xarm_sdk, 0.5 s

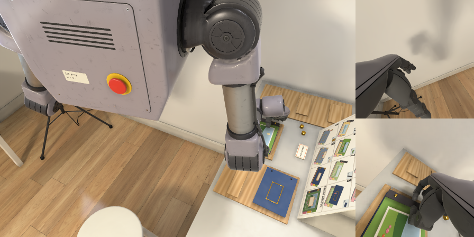R 430 -388 762, 2 1 -100, 94 -35 2, 6, tips 15 30 109, 22 57 110, 5 45 63, -12 43 55, -28 40 51. L 487 386 893, 0 0 -100, -100 0 0, 96, tips 15 12 123, 26 -105 124, 5 -106 125, -16 -106 122, -40 -102 103. Base. Camera -405 -270 1619, 65 23 -73, 29 -96 -5
right.set_servo_cartesian([430.1, -387.5, 762.3, 179.0, -0.8, 69.7])
right.set_gripper_position(49)
right.move_thumb(15.5, 30.4, 108.7)
right.move_index(21.8, 57.2, 110.2)
right.move_middle(5.0, 44.7, 62.7)
right.move_ring(-11.8, 43.0, 55.3)
right.move_little(-27.7, 39.8, 50.7)
left.set_servo_cartesian([487.1, 386.0, 892.8, -179.9, -0.1, -90.0])
left.set_gripper_position(850)
left.move_thumb(15.0, 12.0, 123.1)
left.move_index(25.9, -105.4, 124.4)
left.move_middle(5.0, -106.2, 125.3)
left.move_ring(-16.1, -106.3, 121.7)
left.move_little(-39.7, -102.0, 103.2)
base.move(0.0, 0.0, 0.0)

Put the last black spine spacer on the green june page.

right.set_servo_cartesian([429.9, -387.7, 760.3, 179.0, -0.8, 69.7])
right.set_gripper_position(24)
right.move_thumb(16.0, 30.9, 108.1)
right.move_index(21.8, 56.7, 109.2)
right.move_middle(5.0, 44.8, 62.7)
right.move_ring(-11.7, 43.1, 55.2)
right.move_little(-27.5, 39.8, 50.6)
left.set_servo_cartesian([487.0, 385.9, 892.7, -179.9, -0.1, -90.0])
base.move(0.2, 0.0, 0.0)
